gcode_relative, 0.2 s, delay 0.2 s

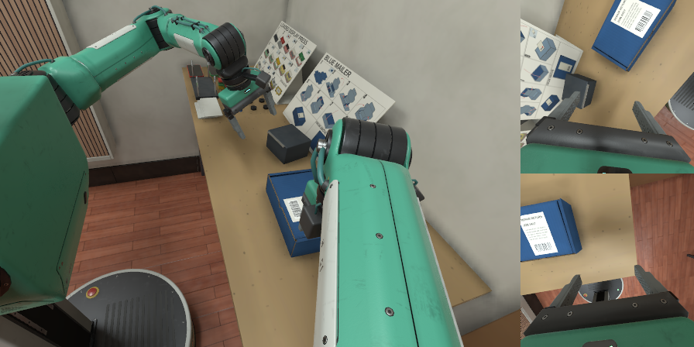R 550 -202 203, 1 0 -100, -2 -100 0, 100. L 558 187 213, 42 -2 -91, -86 -32 -39, 100. Base. Camera 365 -372 573, 27 68 -68, 95 -29 8

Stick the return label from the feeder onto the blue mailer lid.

M2
